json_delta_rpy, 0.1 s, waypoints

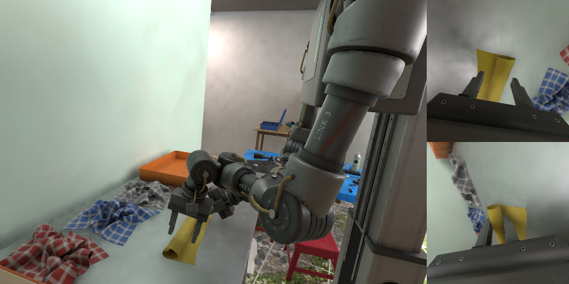R 427 -50 26, 82 6 -57, -57 -4 -82, 24. L 410 132 55, 19 1 -98, 98 8 19, 59. Base. Camera 201 670 452, 25 -94 -21, -96 -27 8

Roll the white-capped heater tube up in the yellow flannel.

{"right": {"position": {"x": -0.5, "y": -0.6, "z": -0.8}, "rotation": {"roll": 0.0, "pitch": 0.3, "yaw": -0.1}, "grip": 0.19}, "left": {"position": {"x": 6.6, "y": 3.3, "z": -7.6}, "rotation": {"roll": -0.7, "pitch": 10.2, "yaw": 0.1}}}
